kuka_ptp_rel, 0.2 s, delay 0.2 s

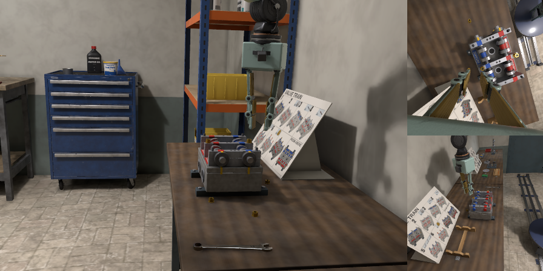R joints 77 50 86 0 44 132, 226 -864 207, 0 0 -100, 50 87 0, 34. Torso joints 224. Base. Camera -879 -543 427, 96 -13 -23, -12 -99 3

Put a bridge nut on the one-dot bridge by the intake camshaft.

PTP_REL {A1 0.05, A2 2.88, A3 -1.66, A4 -0.03, A5 -1.46, A6 -9.47}
